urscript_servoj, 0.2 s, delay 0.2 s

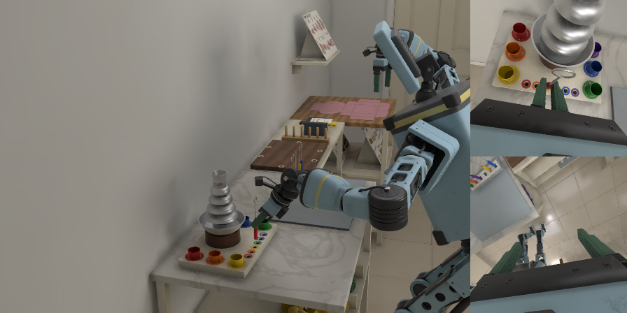R joints 160 58 -91 107 -56 115 -123, 386 -302 1196, 0 1 -100, 0 -100 -1, 110. L joints 141 103 -117 119 61 -55 37, 457 549 918, 62 14 -77, 22 -98 0, 11. Torso joints 392. Base. Camera -383 1779 1676, 56 -76 -34, -81 -58 -4
servoj([2.7967, 1.0048, -1.5905, 1.8671, -0.9726, 2.0033, -2.1461]) # right
rq_move(0) # right
servoj([2.4633, 1.7996, -2.0428, 2.0759, 1.0621, -0.9672, 0.6505]) # left
rq_move(230) # left
set_torso([0.392])
set_base([0.000, 0.000, 0.0000])

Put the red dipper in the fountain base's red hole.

servoj([2.4642, 1.8238, -2.0684, 1.9135, 1.1524, -0.8654, 0.4494]) # left
rq_move(238) # left
set_base([0.000, 0.000, 0.0001])
